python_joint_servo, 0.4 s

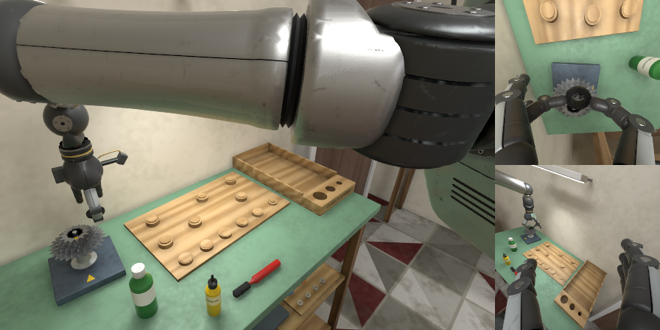R joints 41 52 -5 133 -65 2 165, 512 -111 537, 51 81 -28, 85 -43 31, 126, tips 0 -75 145, 23 74 147, 0 74 147, -23 74 147. L joints 97 67 -116 64 -73 11 107, 498 618 168, 0 -1 -100, -94 -33 0, 32, tips 0 27 129, 23 -79 145, 0 -23 131, -23 -78 144. Torso joints 855. Base. Camera -116 427 603, 84 -24 -49, -27 -96 2
right.servo_j([0.721, 0.913, -0.083, 2.324, -1.143, 0.032, 2.882])
right.gripper.move(0.126)
right.move_thumb(0.000, -0.075, 0.145)
right.move_index(0.023, 0.074, 0.147)
right.move_middle(0.000, 0.074, 0.147)
right.move_ring(-0.023, 0.074, 0.147)
left.servo_j([1.688, 1.178, -2.029, 1.114, -1.269, 0.199, 1.864])
left.gripper.move(0.032)
left.move_thumb(0.000, 0.027, 0.129)
left.move_index(0.023, -0.079, 0.145)
left.move_middle(0.000, -0.023, 0.131)
left.move_ring(-0.023, -0.078, 0.144)
torso.move(0.855)
base.move(0.000, 0.000, 0.000)

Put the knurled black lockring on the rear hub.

right.servo_j([0.719, 0.914, -0.081, 2.325, -1.142, 0.033, 2.881])
left.servo_j([1.600, 1.143, -2.055, 0.903, -1.209, 0.282, 1.718])
left.gripper.move(0.017)
left.move_thumb(0.000, 0.022, 0.127)
left.move_middle(0.000, -0.015, 0.128)
